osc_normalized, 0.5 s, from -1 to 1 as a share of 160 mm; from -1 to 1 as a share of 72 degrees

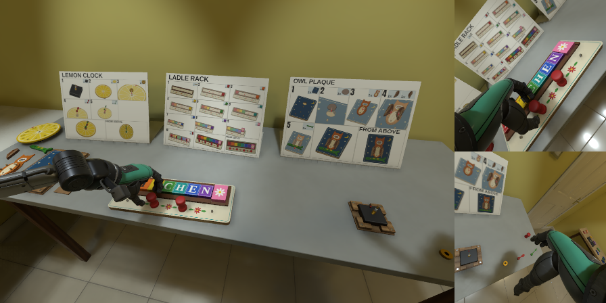R 421 -411 270, -1 0 -100, 69 -72 -1, 96, tips 15 -12 123, 21 106 124, 4 106 125, -13 107 122, -28 104 102. L 437 321 56, 3 3 -100, -95 33 -2, 40, tips 14 -20 124, 24 -75 125, 6 -74 125, -9 -40 63, -21 -39 57. Base. Head 11 32. Camera 148 18 496, 76 17 -63, 20 -98 -3

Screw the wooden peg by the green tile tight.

[0.000, 0.000, 0.000, 0.000, 0.000, 0.000, -1.00, 0.000, 0.000, 0.000, 0.000, 0.000, 0.000, 0.000, 0.000, 0.000, 0.000, 0.000, 0.000, 0.000, 0.000, 0.000, 0.000, -0.001, 0.004, -0.024, -0.019, 0.708, 0.34, 0.006, -0.013, 0.000, -0.006, 0.018, 0.000, 0.001, 0.018, 0.004, -0.004, 0.000, 0.020, 0.004, 0.001, 0.012, 0.000, 0.000, 0.000, 0.000, 0.000]
